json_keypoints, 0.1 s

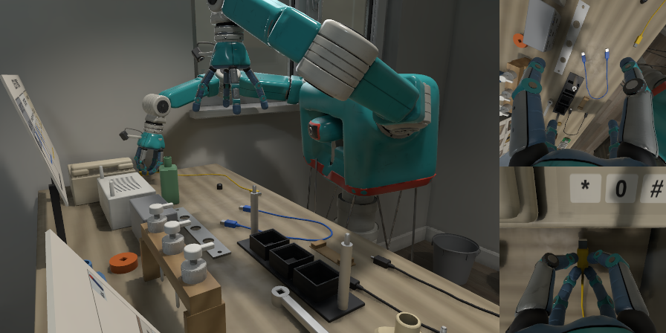R 661 -172 46, 21 7 -98, -42 -89 -15, 15, tips 0 -17 123, 18 0 123, 0 11 122, -12 0 122. L 441 218 284, 0 0 -100, 0 -100 0, 126, tips 0 73 123, 73 0 123, 0 -73 123, -73 0 123. Base. Camera 552 941 351, -20 -94 -27, -98 21 -1
{"right": {"points": [636.3, -179.7, 163.5, 668.6, -155.7, 49.1, 653.6, -187.4, 43.7], "thumb": [0.0, -17.4, 123.3], "index": [17.6, 0.0, 123.0], "middle": [0.0, 11.5, 122.3], "ring": [-11.5, 0.0, 122.3]}, "left": {"points": [441.1, 218.2, 404.5, 440.8, 145.1, 284.5, 441.0, 291.2, 284.5], "thumb": [0.0, 72.7, 123.1], "index": [72.8, 0.0, 123.1], "middle": [0.0, -72.8, 123.1], "ring": [-72.8, 0.0, 123.1]}, "base": [0.0, 0.0, 0.000]}

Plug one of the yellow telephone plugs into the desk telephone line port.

{"right": {"points": [646.1, -175.8, 163.8, 675.4, -158.4, 48.3, 666.7, -176.9, 45.1], "thumb": [0.0, -9.5, 120.1], "index": [7.5, 0.0, 118.9], "middle": [0.0, 3.5, 118.1], "ring": [-4.4, 0.0, 119.0]}, "left": {"points": [440.8, 218.2, 404.5, 440.6, 145.1, 284.6, 440.8, 291.2, 284.5]}}
